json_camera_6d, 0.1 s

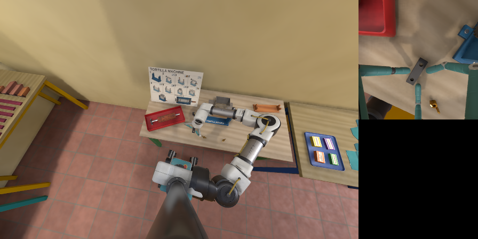R 134 86 1062, -3 36 93, 98 17 -4, 43, tips 0 -28 168, 24 14 168, -24 14 168. Base. Camera 1016, 0 -36 -93
{"arm": {"position": [0.134, 0.086, 1.062], "rotation": [0.174, -0.919, 0.354, 0.984, 0.172, -0.037], "gripper": 0.043, "thumb": [0.000, -0.028, 0.168], "index": [0.024, 0.014, 0.168], "middle": [-0.024, 0.014, 0.168]}, "base": [0.000, 0.000, 0.000]}

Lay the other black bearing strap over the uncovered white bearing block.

{"arm": {"position": [0.135, 0.090, 1.073], "rotation": [0.174, -0.919, 0.354, 0.984, 0.172, -0.037], "gripper": 0.043, "thumb": [0.000, -0.028, 0.168], "index": [0.024, 0.014, 0.168], "middle": [-0.024, 0.013, 0.167]}, "base": [0.000, 0.000, 0.000]}
